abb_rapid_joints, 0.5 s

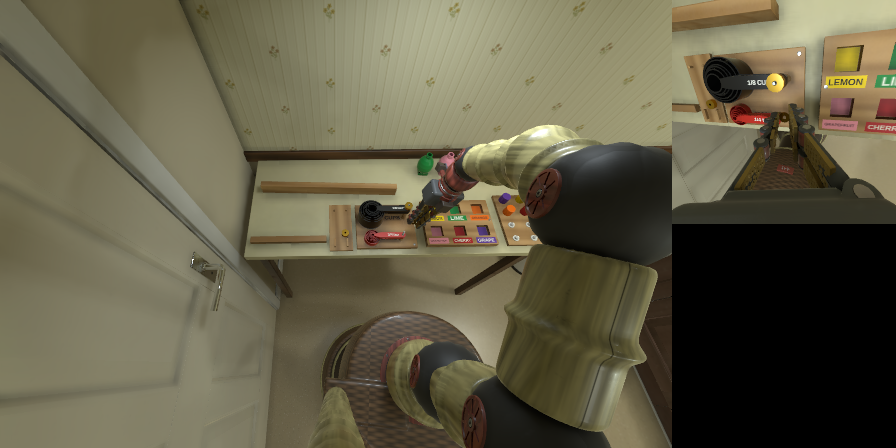R joints 10 -11 60 90 19 46 150, 474 -15 101, -3 24 -97, 10 -96 -24, 15. Torso joints 253. Camera 39 197 865, 46 4 -89, 10 -100 0
MoveAbsJ [10.4,-10.9,60.1,90.0,18.7,46.4,149.7], vmax, fine, tool0;
g_MoveTo 15.4;
Set_torso [252.7];

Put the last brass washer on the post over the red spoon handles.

MoveAbsJ [8.5,-15.9,60.9,96.1,19.6,44.6,150.4], vmax, fine, tool0;
g_MoveTo 14.1;
